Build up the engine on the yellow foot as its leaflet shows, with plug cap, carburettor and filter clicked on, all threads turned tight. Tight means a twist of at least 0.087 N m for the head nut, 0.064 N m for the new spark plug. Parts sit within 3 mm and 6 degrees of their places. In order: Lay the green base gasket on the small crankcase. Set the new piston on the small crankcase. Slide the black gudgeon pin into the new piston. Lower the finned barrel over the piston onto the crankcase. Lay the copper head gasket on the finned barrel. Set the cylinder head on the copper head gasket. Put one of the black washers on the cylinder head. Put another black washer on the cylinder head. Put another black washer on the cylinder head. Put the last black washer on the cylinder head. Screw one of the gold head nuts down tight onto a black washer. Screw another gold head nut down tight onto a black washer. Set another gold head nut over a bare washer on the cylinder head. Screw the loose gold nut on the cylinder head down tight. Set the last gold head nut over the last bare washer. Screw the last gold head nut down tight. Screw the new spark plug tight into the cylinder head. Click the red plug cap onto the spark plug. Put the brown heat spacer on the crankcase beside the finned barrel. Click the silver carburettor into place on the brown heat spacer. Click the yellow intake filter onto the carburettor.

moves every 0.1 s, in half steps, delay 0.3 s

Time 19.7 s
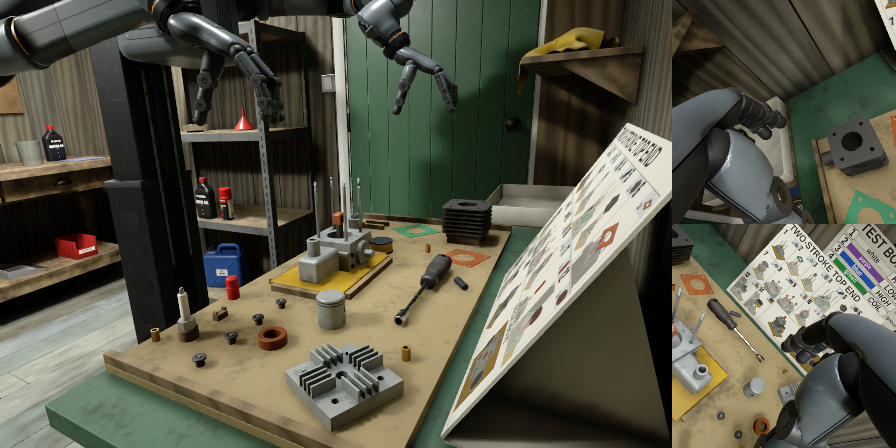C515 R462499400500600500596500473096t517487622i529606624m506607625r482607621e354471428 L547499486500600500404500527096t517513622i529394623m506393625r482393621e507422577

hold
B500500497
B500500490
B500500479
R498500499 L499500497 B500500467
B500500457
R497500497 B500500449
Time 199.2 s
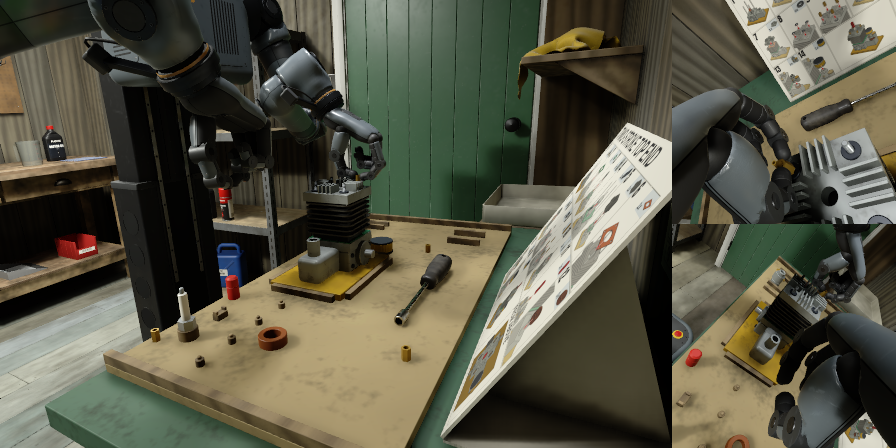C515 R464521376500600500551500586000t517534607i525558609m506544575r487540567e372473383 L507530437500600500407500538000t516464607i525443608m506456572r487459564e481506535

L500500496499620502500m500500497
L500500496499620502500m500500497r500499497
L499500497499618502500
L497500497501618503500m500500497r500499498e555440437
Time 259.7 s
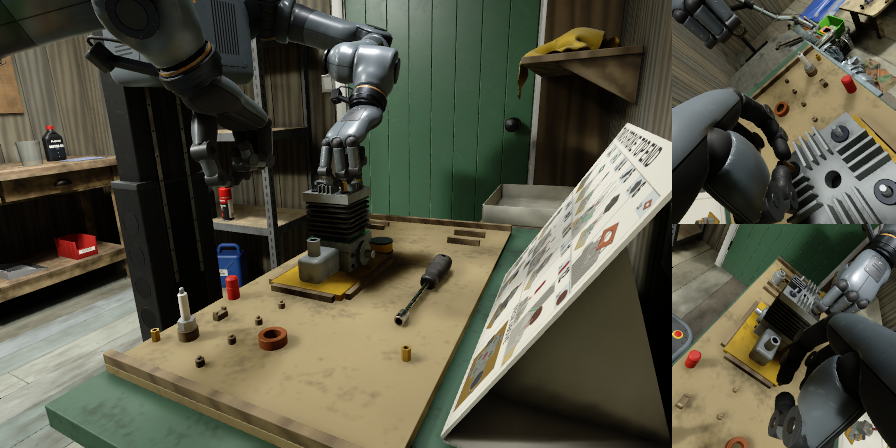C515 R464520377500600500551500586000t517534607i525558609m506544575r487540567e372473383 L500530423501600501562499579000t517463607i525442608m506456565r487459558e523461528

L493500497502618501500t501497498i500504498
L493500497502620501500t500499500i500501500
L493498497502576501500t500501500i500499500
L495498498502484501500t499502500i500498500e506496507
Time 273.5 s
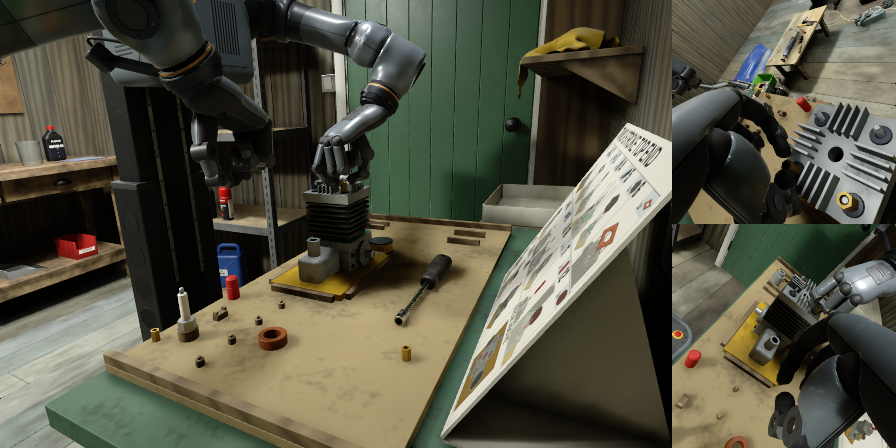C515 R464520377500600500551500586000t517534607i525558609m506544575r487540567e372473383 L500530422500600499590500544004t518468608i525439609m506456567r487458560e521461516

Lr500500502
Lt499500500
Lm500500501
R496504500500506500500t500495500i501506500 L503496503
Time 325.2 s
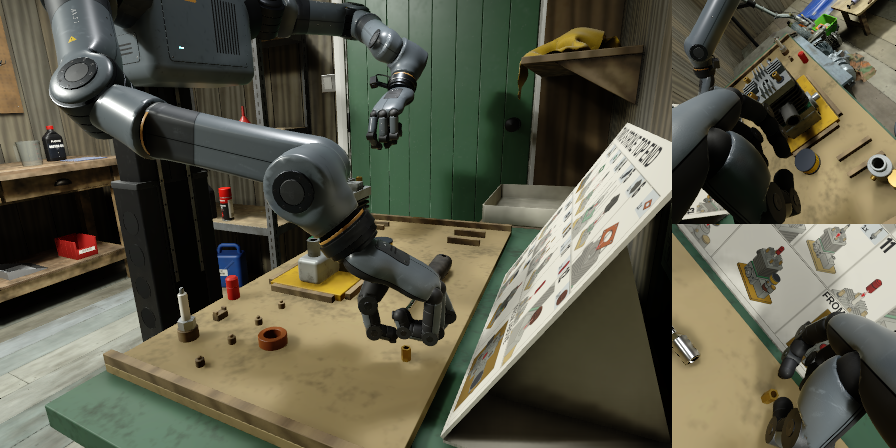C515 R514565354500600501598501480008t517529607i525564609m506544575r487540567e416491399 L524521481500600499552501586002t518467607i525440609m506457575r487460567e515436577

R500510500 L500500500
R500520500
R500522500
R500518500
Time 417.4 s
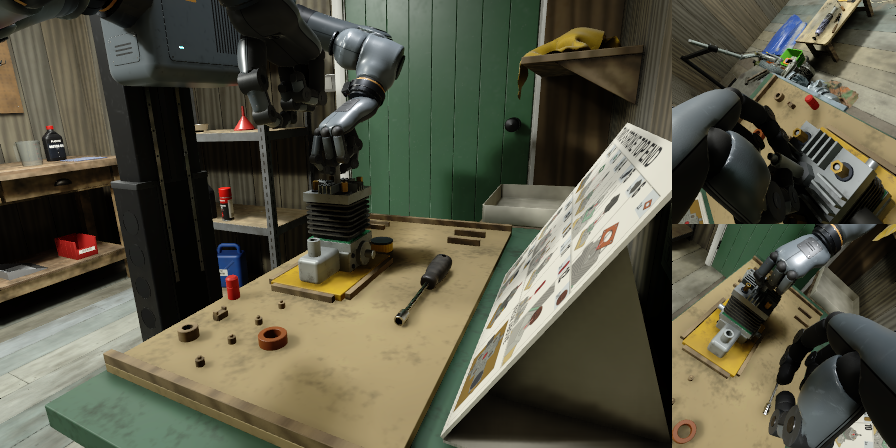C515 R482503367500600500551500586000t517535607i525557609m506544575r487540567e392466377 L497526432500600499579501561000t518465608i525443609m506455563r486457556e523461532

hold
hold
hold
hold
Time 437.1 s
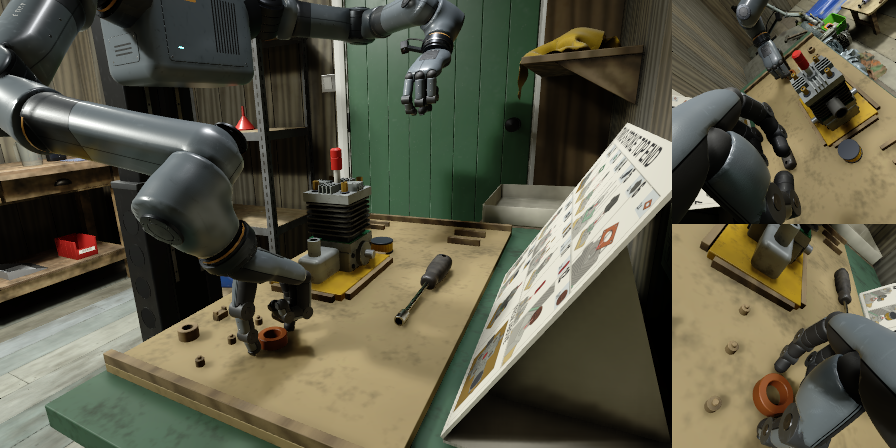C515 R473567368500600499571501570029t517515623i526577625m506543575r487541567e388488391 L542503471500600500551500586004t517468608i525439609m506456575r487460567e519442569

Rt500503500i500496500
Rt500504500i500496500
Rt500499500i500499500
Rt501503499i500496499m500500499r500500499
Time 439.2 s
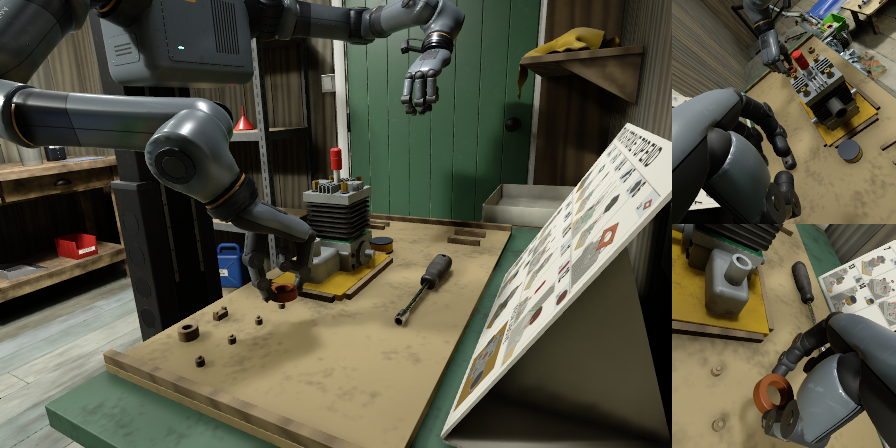C515 R477555381499600499594502535017t516523623i526569625m506545563r486543557e374488394 L542503471500600500551500586004t517468608i525439609m506456575r487460567e519442569

R524472586500574500500
R520486582498566499500
R515498564498550499500
R509506544499534502500
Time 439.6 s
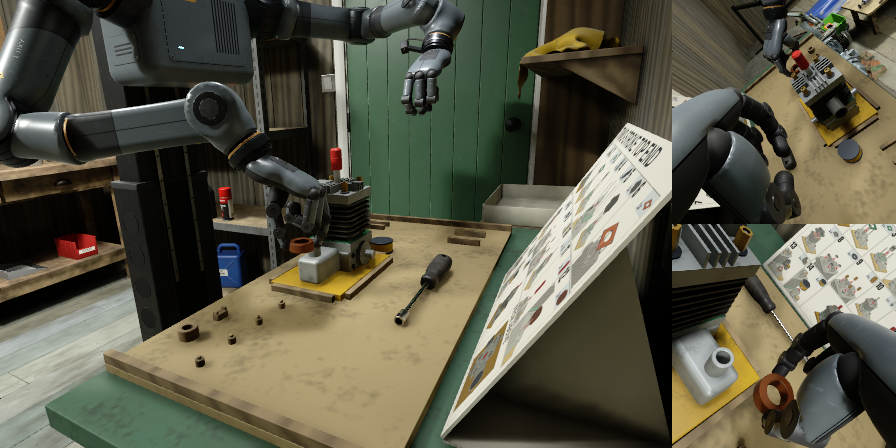C515 R483545402499600500597501475017t516523623i526569625m506545563r486543557e372504419 L542503471500600500551500586004t517468608i525439609m506456575r487460567e519442569

R503510521499516502500
hold
hold
hold
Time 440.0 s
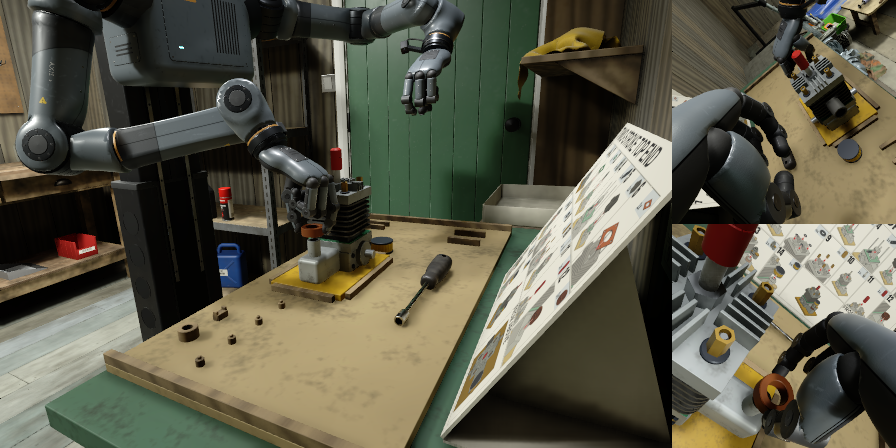C515 R485545412499600500586500450017t516523623i526569625m506545563r486543557e375509432 L542503471500600500551500586004t517468608i525439609m506456575r487460567e519441569

hold
R499502502501500498500
R499504502
R497508501501500498500
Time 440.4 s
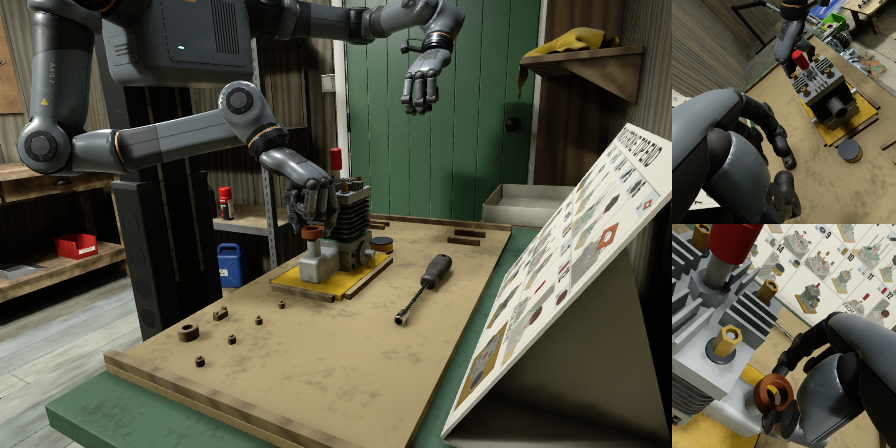C515 R485545412499600499586500450017t516523623i526569625m506545563r486543557e376509433 L542503471500600500551500586004t517468608i525439609m506456575r487460567e519442569

R500510500
R500510500
R500510500
R500512500
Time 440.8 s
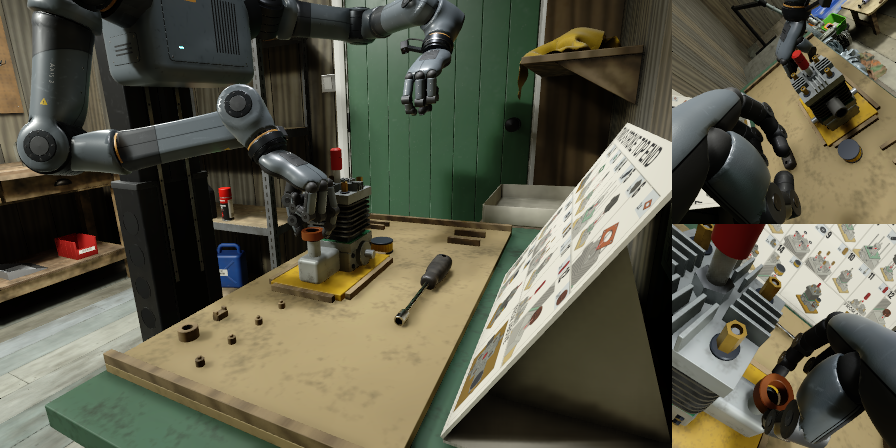C515 R484547412500600500586500450017t516523623i526569625m506545563r486543557e375509433 L542503471500600500551500586004t517468608i525439609m506456575r487460567e519442569

R500512500
R500510500
R500510500t503509499
R500510500
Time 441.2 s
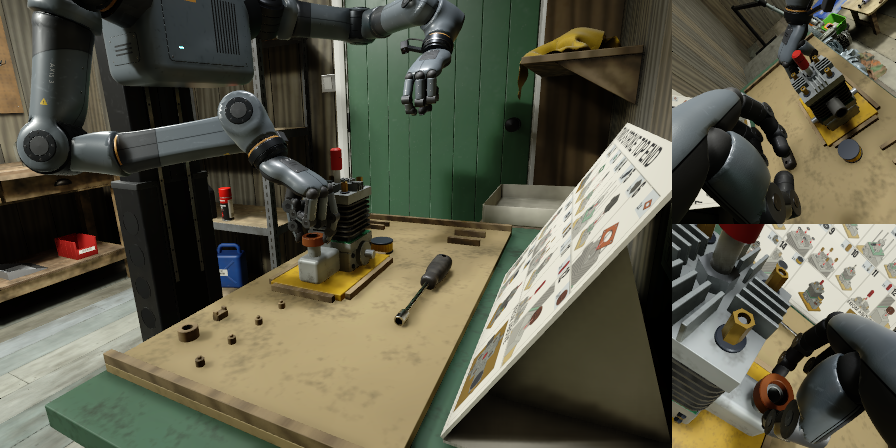C515 R485549412500600500586500450017t516523623i526569625m506545563r486543557e375509433 L542503471500600500551500586004t517468608i525439609m506456575r487460567e519441569

R500510500
R499510502
R499510502
R500510500
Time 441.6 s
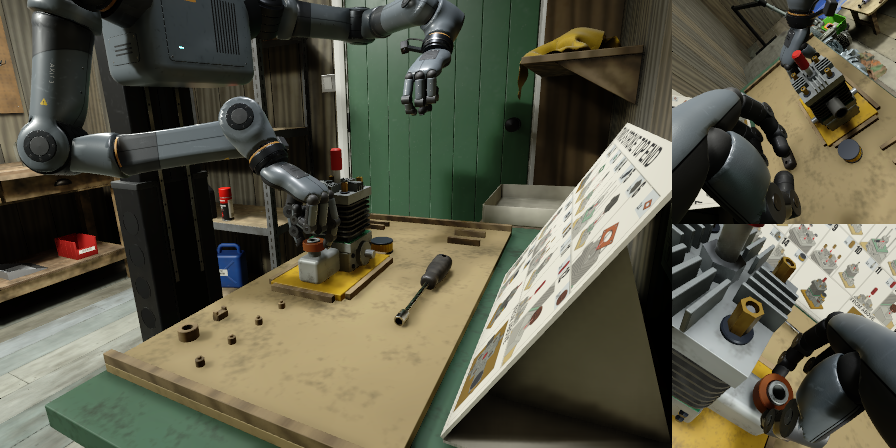C515 R485552412500600500586500450018t517523624i525569625m506545563r486543557e375509434 L542503471500600500551500586004t517468608i525439609m506456575r487460567e519441569

R500510500
R500508500
hold
hold
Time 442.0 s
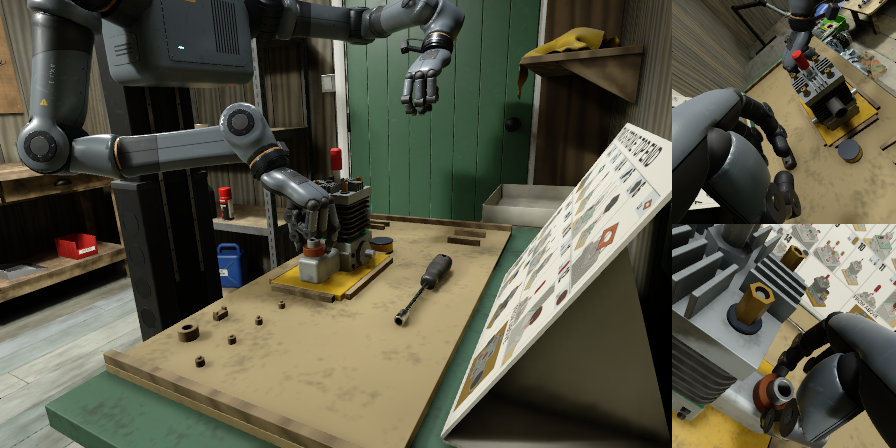C515 R485554412500600500586500450018t517523624i526569625m506545563r486543557e374509434 L542503471500600500551500586004t517468608i525439609m506456575r487460567e519441569

hold
Rt501507499i499493499
Rt500502500i500498500
Rt500499500i500501500
Rt500499500i500501500
Rt500498500i500502500
Rt500497500i500502500
Rt500495500i500505500m500499502r500499502
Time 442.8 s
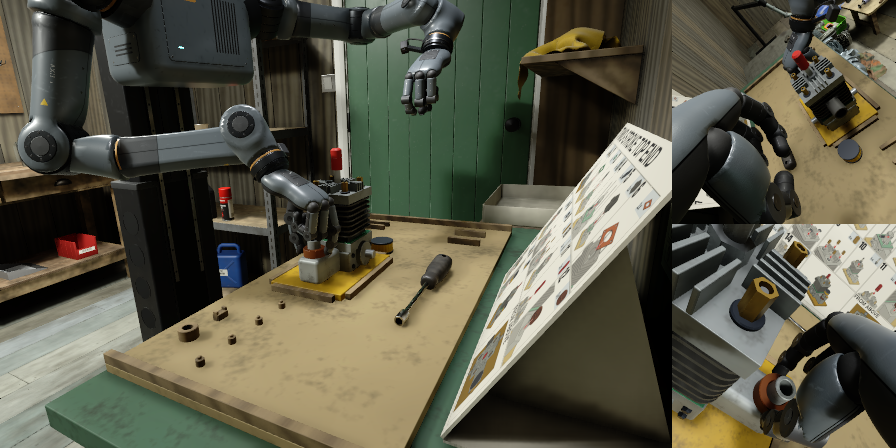C515 R485554412500600500586500450020t517522624i526570625m506545563r486543557e374509434 L542503471500600500551500586004t517468608i525439609m506456575r487460567e519442569

Rt500497500m500500506r500499505
Rm500500506r500498506
Rm500500506r500499506
R500498500m500500505r500499505
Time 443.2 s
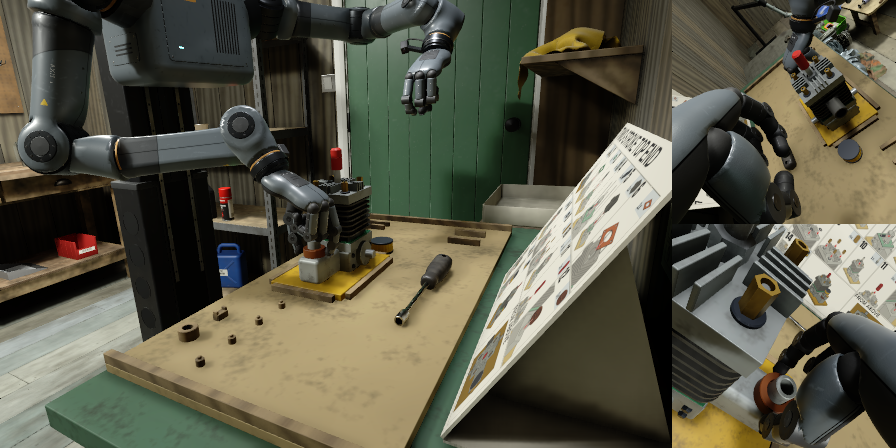C515 R485554412500600500586500450026t517517624i526575625m506544566r487542559e374509434 L542503471500600500551500586004t517468608i525439609m506456575r487460567e519442569

R500496500m500500505
R500490500m500500503
R500484500
R498480499
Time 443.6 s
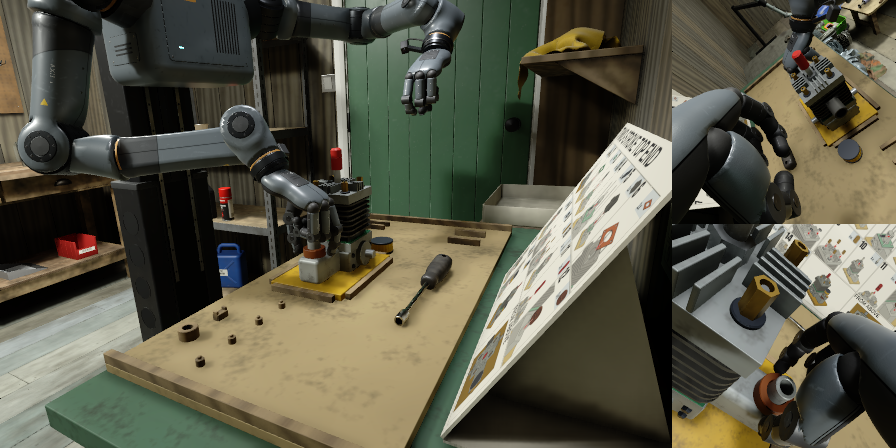C515 R485554412500600500586500450026t517517624i526576625m506544572r487540566e374509434 L542503471500600500551500586004t517468608i525439609m506456575r487460567e519441569

R500480500
R500486500
R500492500
hold
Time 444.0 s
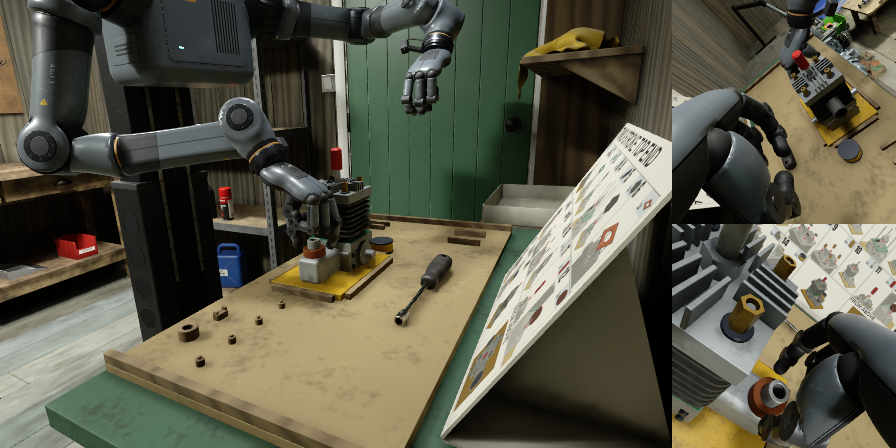C515 R485551412501600500586500450026t517517624i526576625m506544574r487540566e374509434 L542503471500600500551500586004t517468608i525439609m506456575r487460567e519441569

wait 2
Lt500501501i500498503
Lt500508508i501488512
Lt499522515i502472516
Lt500533513i503463510
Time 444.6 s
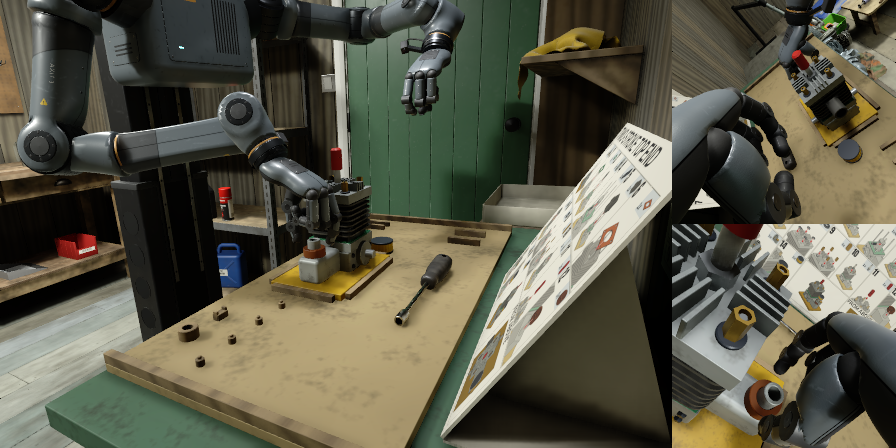C515 R485549412500600500586500450026t517517624i526576625m506544574r487540566e375509434 L542503471500600500551500586004t517468608i525439609m506456575r487460567e519441569

Lt501533506i503470502
Lt501523500
hold
Lt500504499
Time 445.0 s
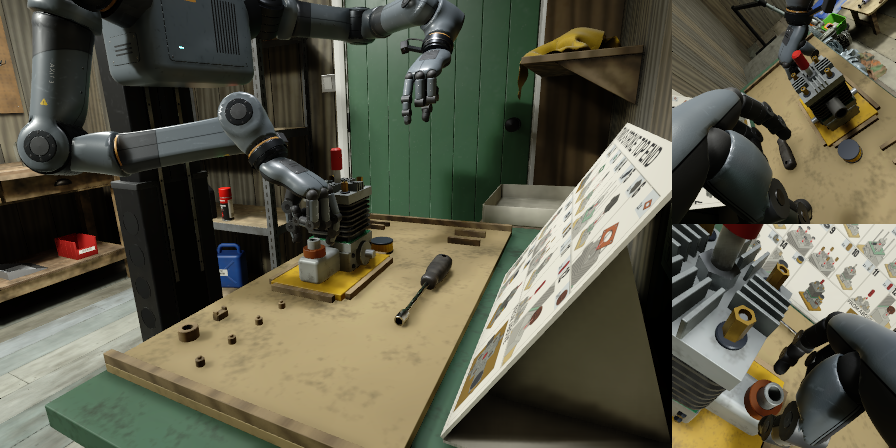C515 R485549412500600500586500450026t517517624i526576625m506544574r487540566e375509434 L542503471500600500551500586057t517502624i529399625m506456575r487460567e519442569

hold
Ri500499500 Li500502501
R499492493500494500500 L497504503500492500500t500494502i499511502
R499482482500482500500 L491512505500482500500t500489502i499516501
R497466463500464500500 L481526509498464499500t500487501i499511500
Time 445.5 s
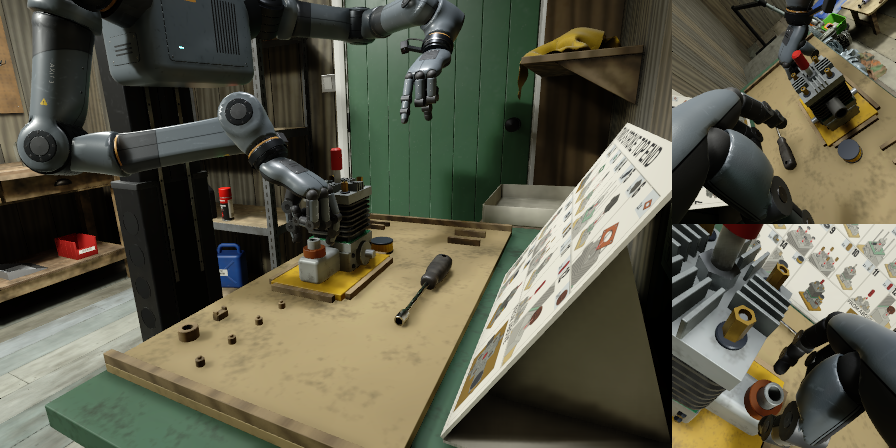C515 R485549412500600500586500450026t517517624i526576625m506544574r487540566e375509434 L542503471500600500551500586071t517513622i529394624m506456575r487460567e519441569

R495446443500446500500 L472542513496444500500t500488500i500505498e471476548
R494436436500438500500 L467544515494438499500t500490499i500505499
R494438440500440500500 L469540514494442499500t500489500i499511500
R495442443500444500500 L469540514493444501500t500487500i499512500
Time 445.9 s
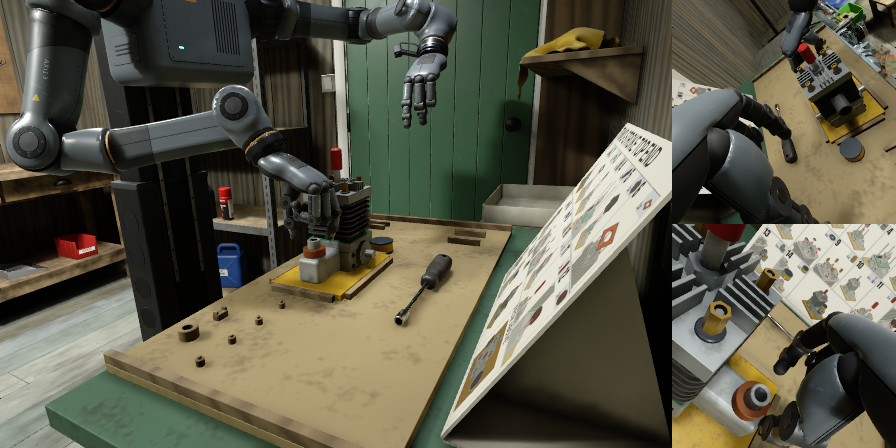C515 R484545408500600500592500462026t517517624i526575625m506544575r487540566e373507427 L540506472500600500539500592052t517502624i527410626m506456575r487460567e517440573

R497442444500444500500e502466448 L469540514494444504500t500488500i499512500e468534536
R497444444502444501500e516438422 L469540514494446504500t500491500i500505500e464558536
R495442443501442503500e521426411 L469544514492442503500t500494500i500505500
R493432429499436502500e539432423 L465548515492434503500t500497499i499508498m500500499r500499499
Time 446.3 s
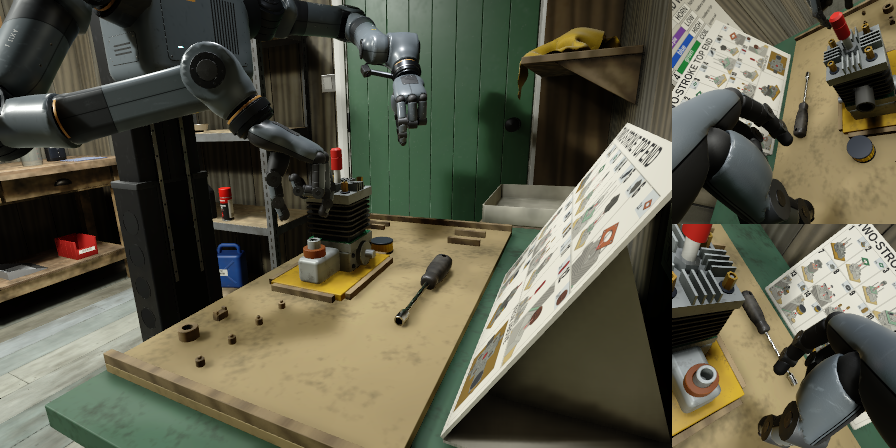C515 R483532395500600499600500505026t517517624i526575625m506544575r487540566e372495404 L534515475501600496495504600034t517488624i527420625m506456575r487460567e511437582

R495426425502428501500e557444443 L462552516493426506500t500501500i500502500m500501500r500499500
R496424423502426501500 L463554518493422506500t500498500i500503500
R496430432502434501500 L464556521493422506500t500488498i499511498m500500498r500500498
R497448450502450501500 L464556521492422507500t499499500i500499500m500499500r500501500
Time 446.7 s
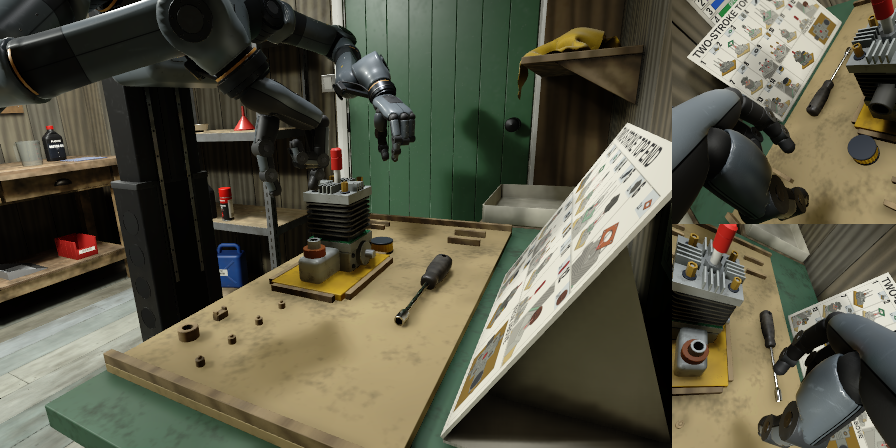C515 R482517380500600499585501553026t517517624i526575625m506544575r487540566e380480386 L526526478500600491447508584018t517479623i526431624m506456575r487460566e499458590

R497466468501468503500 L461556522493422510500e422602478
R499484484499484502500 L460556521495424511500t500506501m500500501r500500501e424590469
L460558519495424511500e423582462
L461554517495426511500e423572456
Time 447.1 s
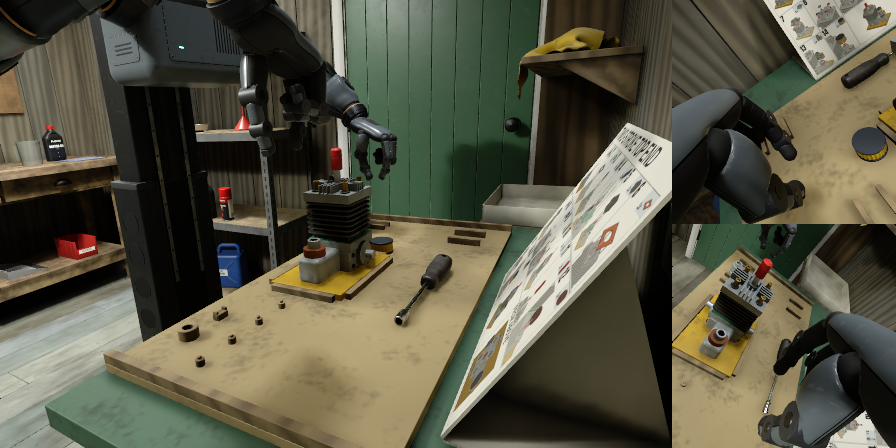C515 R482504368501600500554500584026t517517624i526575625m506544575r487540566e393472379 L518537482501599484409507541013t517474623i525434624m506456574r487460566e483481589

L464550516495434511500e431558458
L472538513498450510500e449538468
L483524508499468506500
L494512504
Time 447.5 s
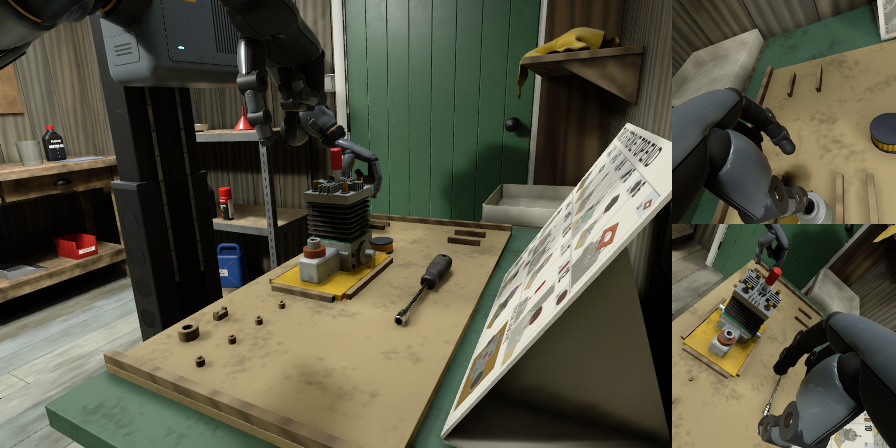C515 R481503367500600500551500586026t517517624i526575625m506544575r487540566e394471379 L510548486502598480401499488019t517478623i526429625m506456575r487460566e467496581

L499506502499496502500
hold
hold
L500510500500502500500
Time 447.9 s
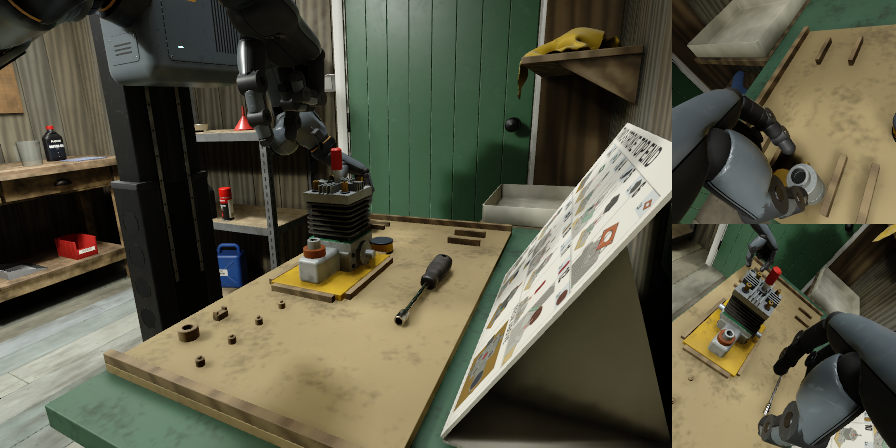C515 R482503367500600500551500586026t517517624i526575625m506544575r487540566e394471379 L507552488502598479405495468019t517478623i526429625m506456575r487460566e463499578

L500520500503504499500
L500524500503504499500
L500520500500502500500
L499512502
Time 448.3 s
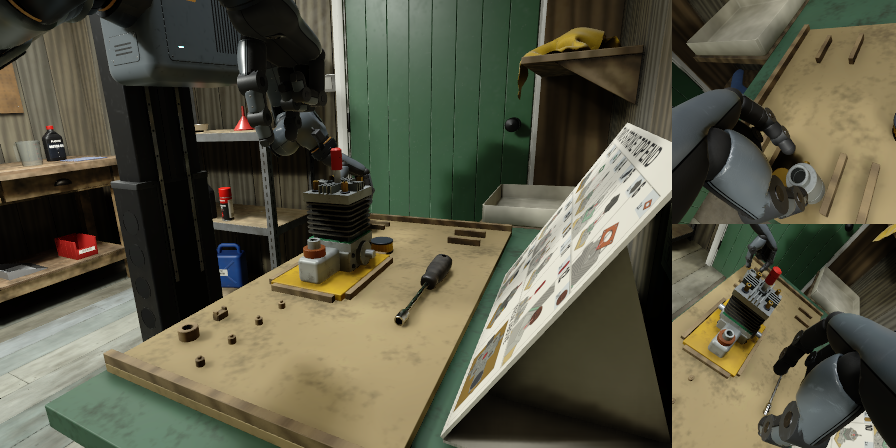C515 R482503367500600500551500586026t517517624i526575625m506544575r487540566e394471379 L507554488502598479405495469019t517478623i526429625m506456575r487460566e463499578

hold
hold
Lt500497500i500502500
Lt500494500i500504500
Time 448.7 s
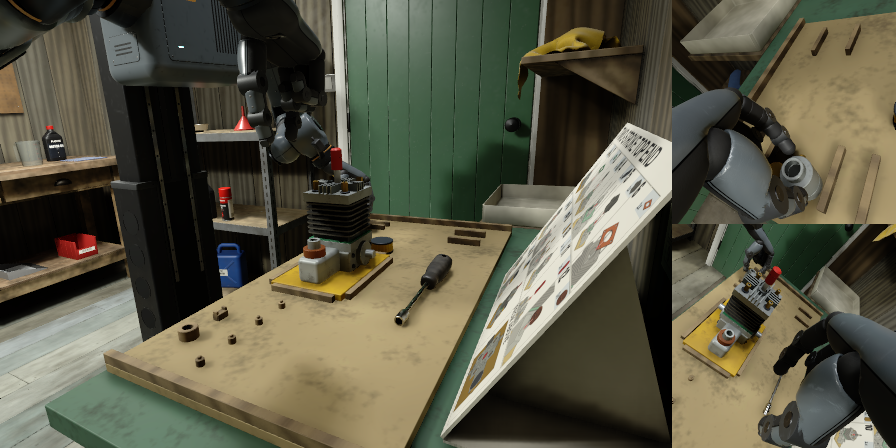C515 R482503367500600500551500586026t517517624i526575625m506544575r487540566e394471379 L507558488502598479405495470019t517478623i526429625m506456575r487460566e463499578

hold
Lt500496500i500504500
Lt500497500i500504500
Lt500497500i500504500
Lt500496500i500505500
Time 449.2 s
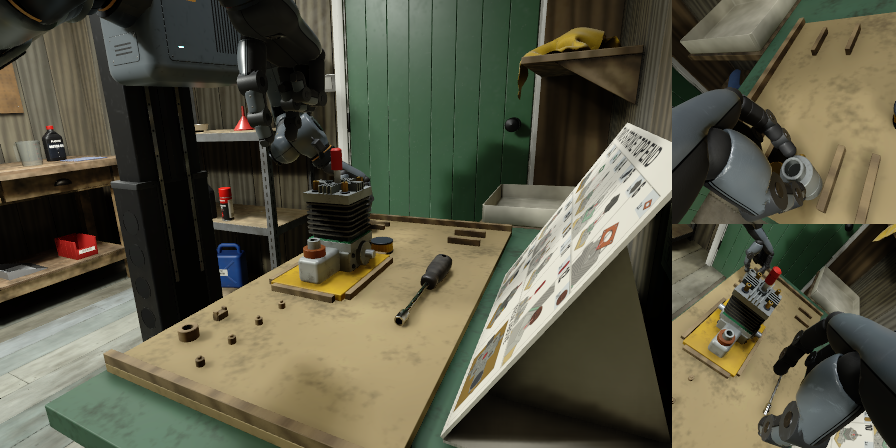C515 R482503367500600500551500586026t517517624i526575625m506544575r487540566e394471379 L507558488502598479405495470011t517472624i525434625m506456575r487460566e463499578

Lt500501500i500505500
Li499506500
Lt500495499i499505499
Lt501486497i499511496m500500498r500500498
Lt502478493i498518492m500500497r500500497
Lt503478493i498520492m500500497r500500497
Lt504478493i498521491m500500497r500500497
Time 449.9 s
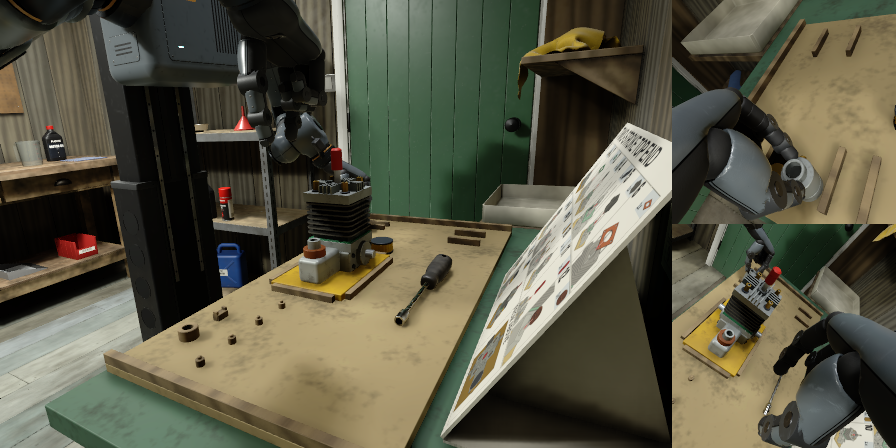C515 R482503367500600500551500586026t517517624i526575625m506544575r487540566e394471379 L507557488502598479405496470008t516472624i525438626m506456575r487460566e463499578

Lt505480493m500500497r500500497
Lm500500497r500500497
Lm500500497r500500497
hold
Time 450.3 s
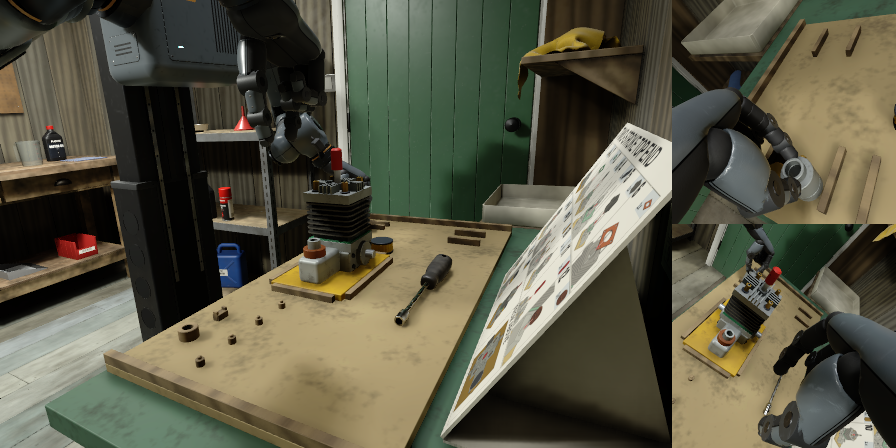C515 R482503367500600500551500586026t517517624i526575625m506544575r487540566e394471379 L507557488502598479405496470005t514469623i525438625m506456570r487460562e463499578

L501496498500502500500m500500497r500499498
L504490495500506500500
L519480482501516498500t506484495i499519492m500500497r500499498
L537472468502532495500t505490498i499513496m500499498r500499498
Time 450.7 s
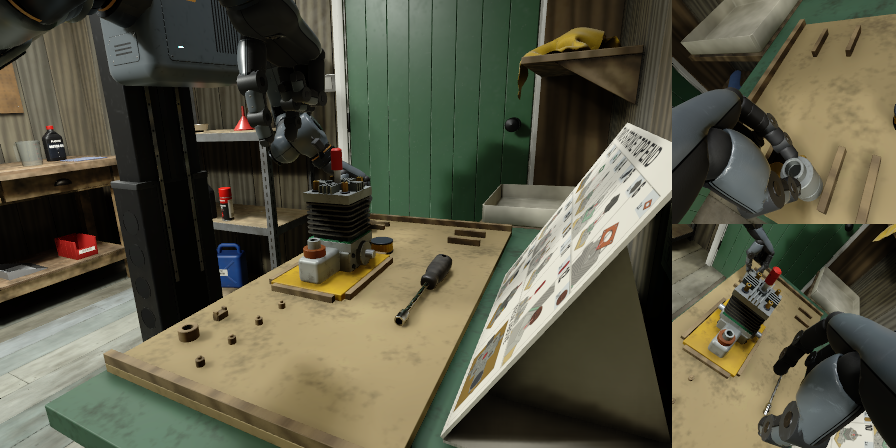C515 R482503367500600500551500586026t517517624i526575625m506544575r487540566e394471379 L507557488502598479405496470005t515468623i525438625m506456567r487460559e463499578

R500500500 L555468448505550489500t505491498i499512496m500499498e576482493
L567466432506564487500t504488497i499514495r500499499e594474488
L562458423508572488500t503485496i499515495r500499500e594468482
L550446420508574488500t503483495i499517494e592462481
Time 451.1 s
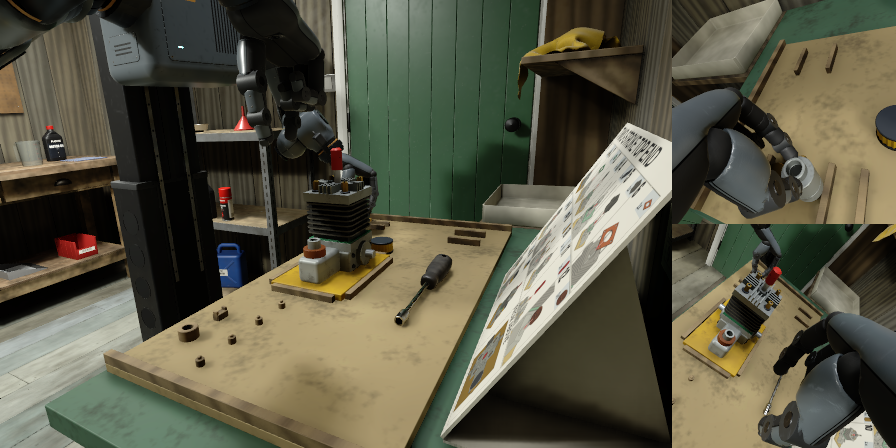C515 R481503367500600500551500586026t517517624i526575625m506544575r487540566e394471379 L512553483501598480401499487006t516469623i525438625m506455564r487458557e467498578

L536434417506574487500t503481494i498519492e592454476
L521426420505574489500t504479493i498521491
L505420421507576490500
L494418422506576492500
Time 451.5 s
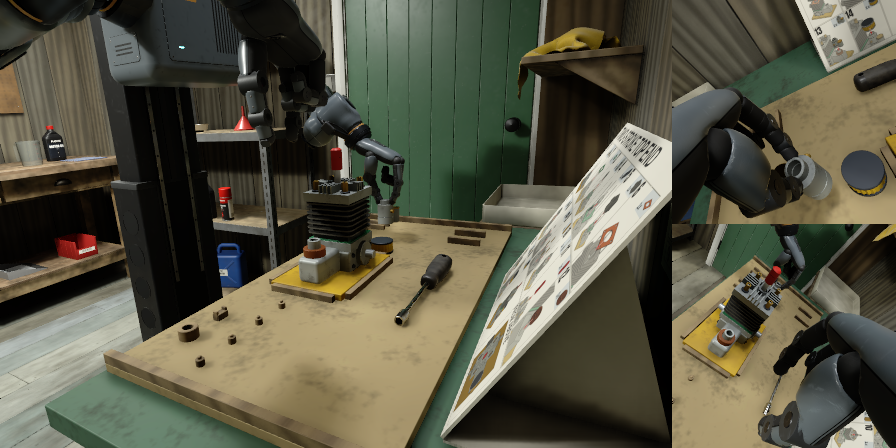C515 R482503367500600500551500586026t517517624i526575625m506544575r487540566e393471379 L525542464502599486411508545006t516469623i525439625m506455563r486457556e492489572

L481416425506576492500t506480493
L472416428508576493500
L459420431507576494500
L450422431506576496500
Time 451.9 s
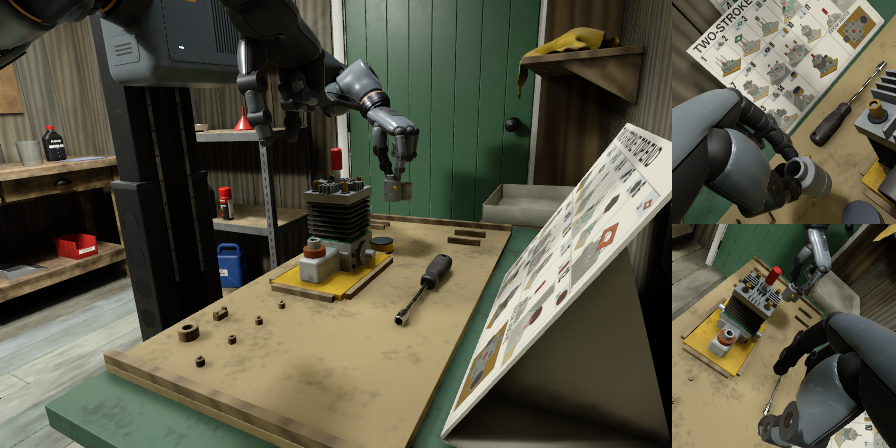C515 R482503367500600499551500586026t517517624i526575625m506544575r487540566e393471379 L525525448503599490450510586005t515469623i525439625m506455563r486457556e509477564

L441430431508576497500
L432440433508576497500
L423460434508574497500
L417480436507574499500
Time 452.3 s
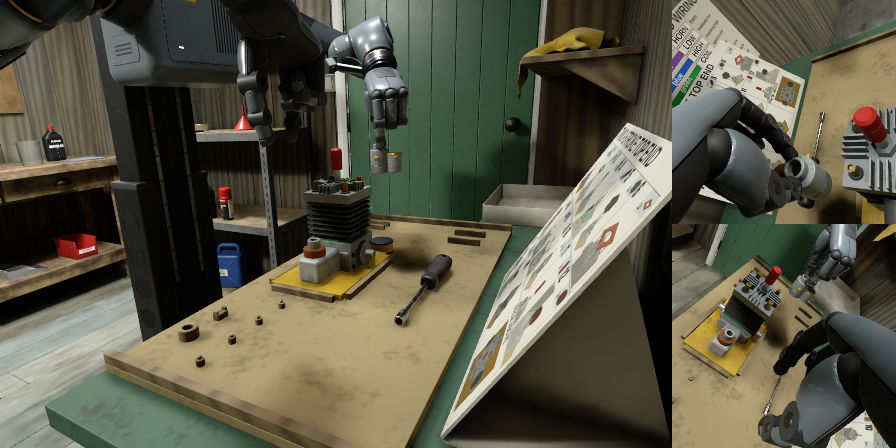C515 R482503367500600499551500586026t517517624i526575625m506544575r487540566e394471379 L516511435504600494497506600005t516468623i525439625m506455563r486457556e519465555

L419512441509576500500
L424542450509576500500
L439570461508576502500
L453588472508574502500
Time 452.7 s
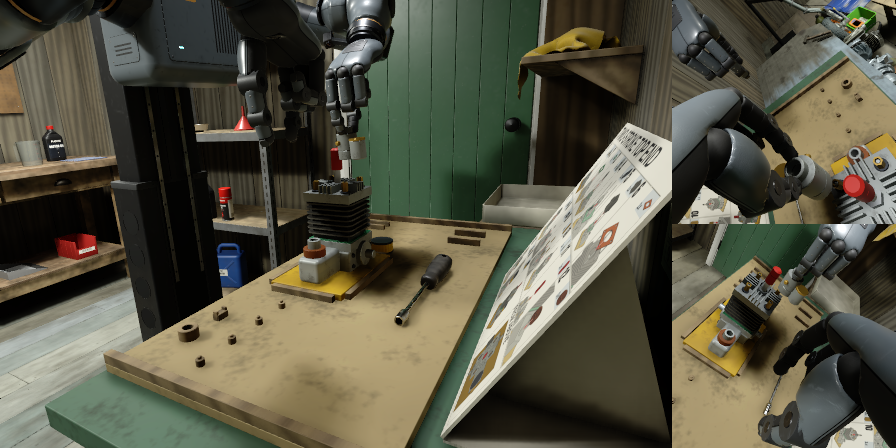C515 R482503367500600500551500586026t517517624i526575625m506544575r487540566e394471379 L500504421504600498550500587005t516468623i525439625m506455563r486457556e525457534

L467596481506572501500
L477592487505566502500
L485570493505550502500
L493544497502532501500
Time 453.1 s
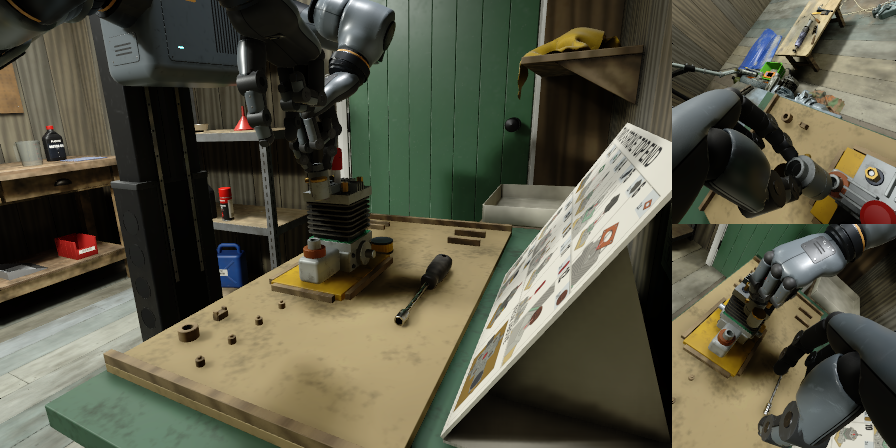C515 R482503367500600500551500586026t517517624i526575625m506544575r487540566e393471379 L488521414504600503588495547005t516468623i525439625m506455563r486457556e519460511

L498520499500516500500
L501506503
hold
hold
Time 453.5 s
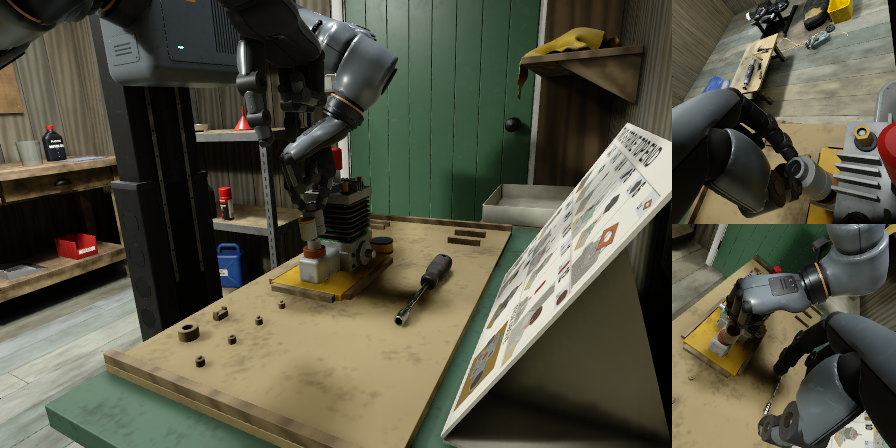C515 R481503366500600500551500586026t517517624i526575625m506544575r487540566e393471379 L485534412503600505599496515005t516468623i525439625m506455563r486457556e509466496

L500498500500502500500
L501500498498510504500
L499500497497520507500
L500502500496524509500
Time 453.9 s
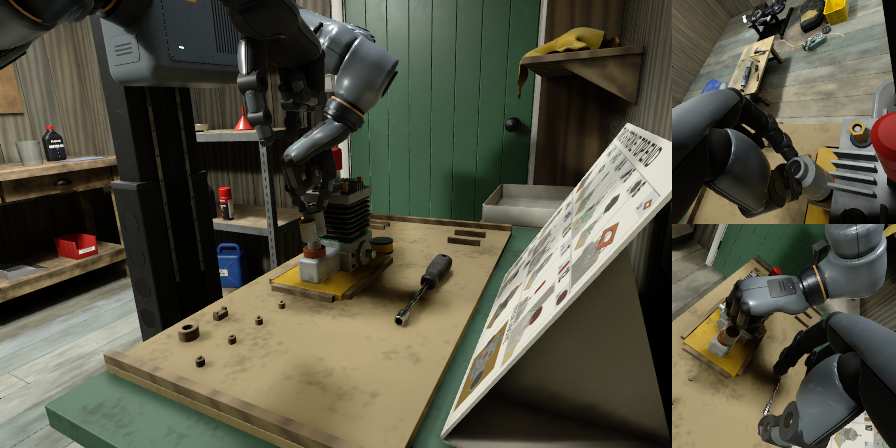C515 R482503367500600500551500586026t517517624i526575625m506544575r487540566e394471379 L485535413503600505599496514005t516468623i525439625m506455563r486457556e509466496

L500502500497524507500t506480494
L500504500498514504500
L498506499499506502500
L500508500
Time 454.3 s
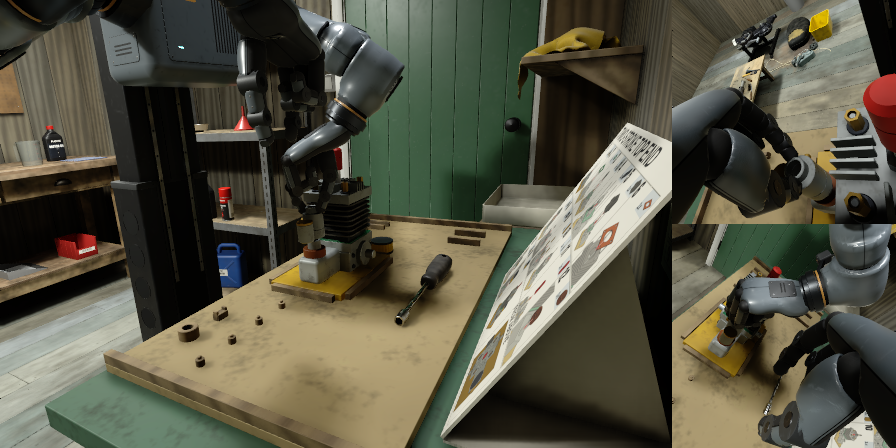C515 R482503367500600500551500586026t517517624i526575625m506544575r487540566e394471379 L485535412499600503600501500005t516468623i525439625m506455563r486457556e506466493

L500508500
L502510501
L500510500
L500508500
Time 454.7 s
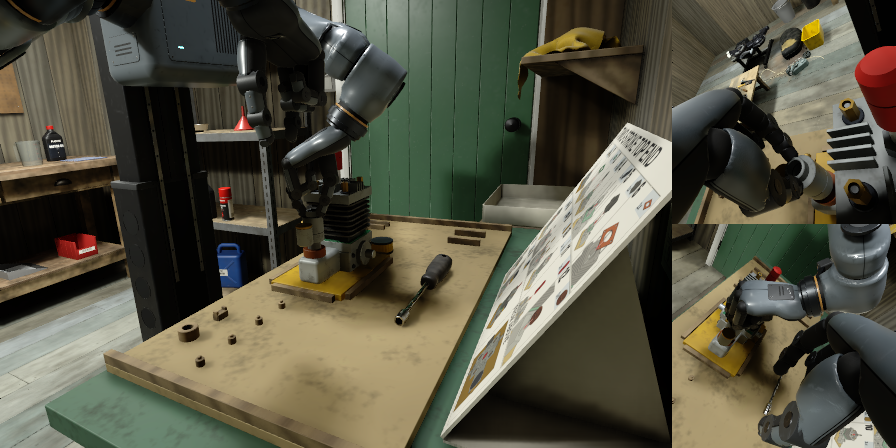C515 R482503367500600500551500586026t517517624i526575625m506544575r487540566e394471379 L485537412497600502600503495005t516469624i525439625m506455563r486457556e504466490

L500508500
hold
hold
hold
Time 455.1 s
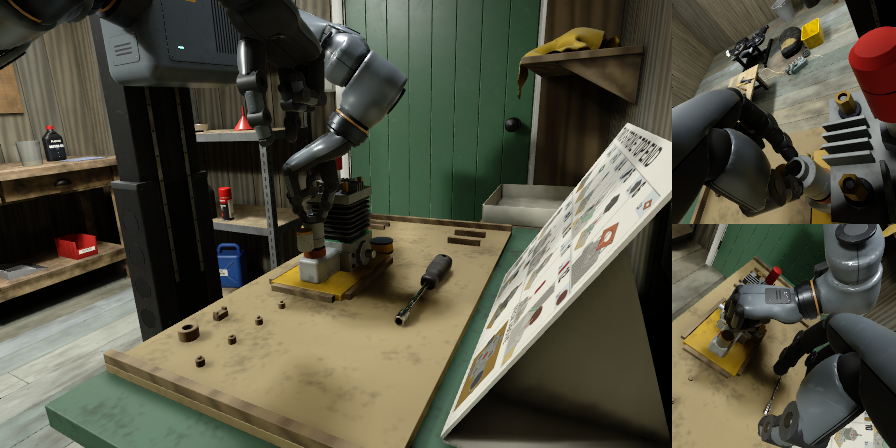C515 R481503367500600500551500586026t517517624i526575625m506544575r487540566e393471379 L485539412497600502600503495005t517469624i525439625m506455563r486457556e503467490

L499502502
L499508502
L502512501
L502516501e494498493
L502520501
L502524501
